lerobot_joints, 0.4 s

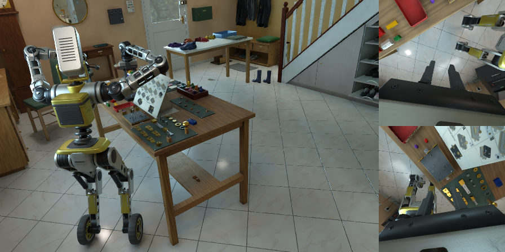R joints 136 62 -98 121 -54 106 51, 301 -241 1101, -1 0 -100, 19 -98 0, 42. L joints 142 24 -121 110 -47 73 -28, 361 79 1041, 0 0 -100, -100 6 0, 34. Torso joints 354. Base. Camera -1430 -767 1609, 89 9 -45, 6 -99 -8
{"right_j1.pos": 135.9, "right_j2.pos": 62.1, "right_j3.pos": -98.2, "right_j4.pos": 120.8, "right_j5.pos": -53.9, "right_j6.pos": 106.3, "right_j7.pos": 51.4, "right_grip.pos": 38, "left_j1.pos": 141.6, "left_j2.pos": 24.1, "left_j3.pos": -121.4, "left_j4.pos": 109.6, "left_j5.pos": -46.7, "left_j6.pos": 73.1, "left_j7.pos": -28.2, "left_grip.pos": 31, "t1.pos": 353.5, "forward.pos": 0.0, "left.pos": 0.0, "turn_left.pos": 0.0}

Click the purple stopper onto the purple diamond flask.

{"right_j1.pos": 135.9, "right_j2.pos": 62.1, "right_j3.pos": -98.2, "right_j4.pos": 120.8, "right_j5.pos": -53.9, "right_j6.pos": 106.3, "right_j7.pos": 51.4, "right_grip.pos": 38, "left_j1.pos": 134.1, "left_j2.pos": 14.5, "left_j3.pos": -121.7, "left_j4.pos": 104.1, "left_j5.pos": -49.7, "left_j6.pos": 67.2, "left_j7.pos": -24.9, "left_grip.pos": 31, "t1.pos": 353.5, "forward.pos": 0.0, "left.pos": 0.0, "turn_left.pos": 0.0}
